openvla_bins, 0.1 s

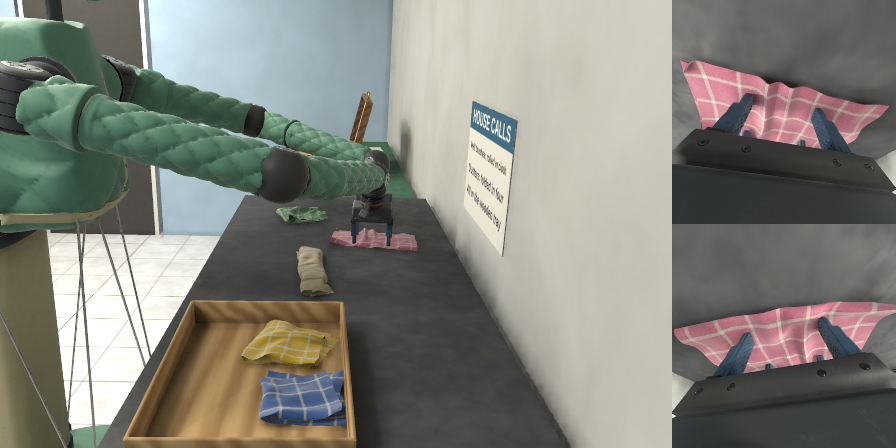R 105 48 1784, 0 86 51, -99 -5 9, 90. L 112 24 1863, -5 100 5, 100 5 -8, 82. Base. Camera 1431, 2 -96 -29

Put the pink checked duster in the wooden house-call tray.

129 128 128 128 128 128 185 129 128 128 128 128 129 168 128 128 128
